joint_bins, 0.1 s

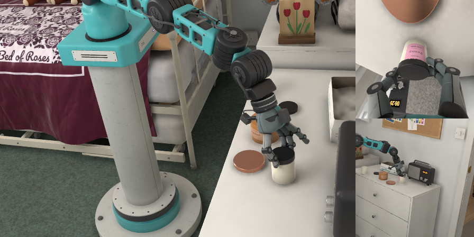R joints 33 86 26 2 43 -102, 671 -437 70, 35 -26 -90, 42 90 -10, 51, tips 0 -36 121, 19 27 123, 0 30 123, -19 74 118. Camera 802 -1330 825, -33 76 -56, 94 31 -14

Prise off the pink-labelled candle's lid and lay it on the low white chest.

128 128 129 129 127 127 87 128 128 128 128 127 127 128 128 128 128 126 129
